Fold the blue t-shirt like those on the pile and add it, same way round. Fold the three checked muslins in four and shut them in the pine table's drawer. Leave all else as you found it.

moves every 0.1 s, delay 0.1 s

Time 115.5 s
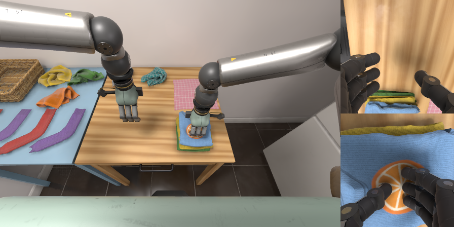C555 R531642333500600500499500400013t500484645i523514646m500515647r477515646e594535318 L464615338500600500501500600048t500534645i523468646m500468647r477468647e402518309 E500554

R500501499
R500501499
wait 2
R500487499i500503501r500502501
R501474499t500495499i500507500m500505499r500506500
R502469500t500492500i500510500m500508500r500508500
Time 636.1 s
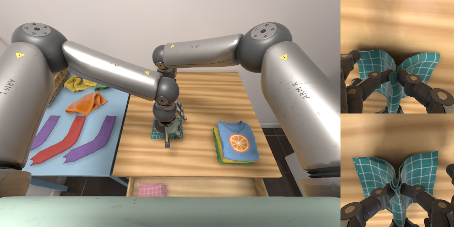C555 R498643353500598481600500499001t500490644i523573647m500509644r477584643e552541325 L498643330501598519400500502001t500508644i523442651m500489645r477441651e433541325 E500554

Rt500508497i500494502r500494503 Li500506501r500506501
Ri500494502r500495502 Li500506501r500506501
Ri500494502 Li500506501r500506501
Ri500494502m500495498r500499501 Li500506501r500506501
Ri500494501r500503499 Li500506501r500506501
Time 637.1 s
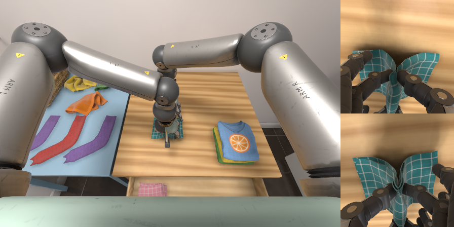C555 R499642353500598481600500499001t500492644i523556651m500511645r477569651e552541325 L498643330501598519400500502001t500508644i523457653m500489646r477456653e433541325 E500554

R500473499501501500500i500494501r500499500 L501472498e502469495
R501472498i500494501r500496501 L500472498500500501500i500502500e502472494
R501472499i500494501r500494502 L500472499r500501500e500477494
R501474500499501500500i500494500e499482496 L500474500e498477494
R502480501500504501500i500494500r500496501e502483496 L498479501500504501500e498479494
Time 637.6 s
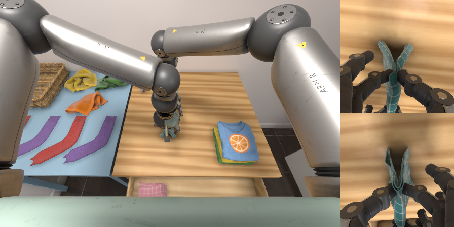C555 R499629354500598482600500498001t500492644i523547653m500511645r477563652e554532324 L498629330500598519400500502001t500508644i523459653m500489646r477458653e433527322 E500554

R503486502500508501500i500495500r500498500e508490498 L497486502500508501500e497482493
R506490502500511502500i500495500 L497490504500510502500
R506492503500512502500r500498500 L496492506500511502500
R506494504500512502500i500497500r500497501 L496493506500511502500
R506495503500512502500i500498500r500496501 L495494505500511502500
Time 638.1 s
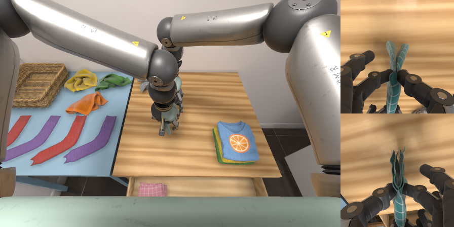C555 R501622355494598482598503482001t500492644i523540652m500511645r477559653e560527323 L496622332500598519401497516001t500508644i523459653m500489646r477459653e431518319 E500554

R505496501501512502500 L495496505500512502500
R505498501501512502500r500499500 L496498505501512502500
R505499501501512502500i500499499r500499500 L496499506501511501500
R506500502501513501500 L496499506501511501500
R506499502501513501500i500499499r500499500 L496499506501512502500
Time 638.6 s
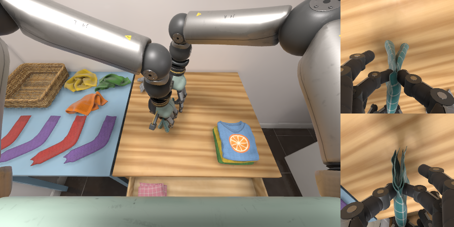C555 R503620357487598485592507460001t500492644i523538652m500511645r477555654e569529323 L494620335501598520407494537001t500508644i523459653m500489646r477459653e428517318 E500554

R505499502501512502500i500498499r500499500 L496499506501512502500
R505499501501512502500i500497499 L496500506501512502500
R505499500501512501500i500497499r500499500 L496500507501511502500
R505499500502512501500i500497499r500499500 L496499507501511501500m500506498
R504499500502512502500i500497499r500499500 L496499507501512501500
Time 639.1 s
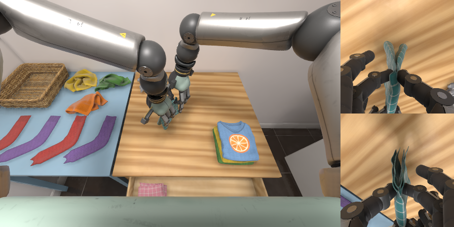C555 R506620358481598491579510440001t500492644i523534651m500511645r477554654e578532322 L492621339502598521419490557001t500508644i523459653m500489646r477459653e425516317 E500554

R504499500501513502500i500497499r500499500 L496499507501512501500
R504500500501513501500i500497499r500499500 L497499507501511502500
R504500500501512501500i500497499r500499500 L497499507501511502500
R504499500502512501500i500497499r500499500 L497499507501512501500
R503499500502512501500r500499500 L497499508502512501500
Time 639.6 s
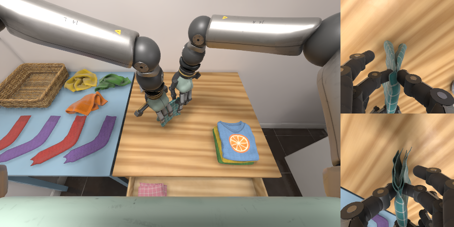C555 R508621359477597498562513423001t500492644i523530649m500511645r477552654e585534321 L490620344504598522434487573001t500507644i523459653m500489646r477459653e422516317 E500554

R502499499502512501500i500498499r500499500 L497500508502511501500
R503499499502512501500i500498499r500499500 L497500508502511501500
R503499499501513501500i500498499r500499500 L498499508502512501500
R503499499501512501500i500498499r500499500 L498499508501512501500
R502499499502512500500i500498499r500499500 L498499508501512501500
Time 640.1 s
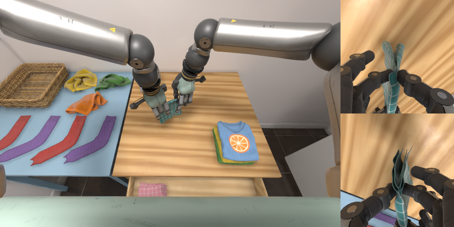C555 R510620360476597507542517411001t500492644i523527648m500511645r477550654e590536319 L489620349508597524452483586001t500507644i523459653m500488646r477459653e419517316 E500554

R502499499502512500500i500498499r500499500 L498499508502512500500
R502499499502512500500r500499500 L498499508502511500500
R501499498502513500500r500499500 L498499509502511500500
R501499498502513500500r500499500 L499500509502512500500
R501500498502512501500r500499500e499499500 L499500508502512501500m500506498
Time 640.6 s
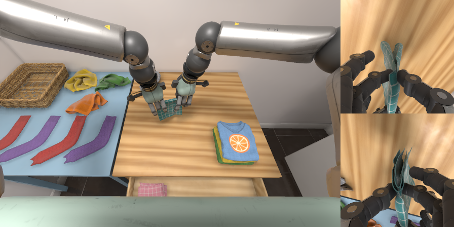C555 R511620360479596516520520404001t500492644i523525647m500511645r477549654e592537319 L488620354512596524472480594001t500507644i523459653m500488646r477459653e416517315 E500554

R500500499502512501500r500499500 L500499508502511501500
R501499499502512500500r500499500 L500498508502511500500
R501499498502511500500r500499500 L499499508502511500500
R500499498501507500500r500499500 L499500505501507500500
R500499499r500499500
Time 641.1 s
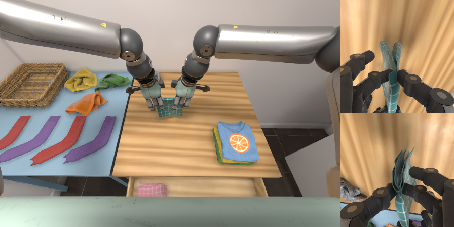C555 R511620360482595524497524403001t500492644i523525647m500511645r477548654e592537319 L487620360516596525494476597001t500507644i523459653m500488646r477459653e415518315 E500554

Rr500499500 L500499499
hold
Rr500499500
hold
Rr500499500
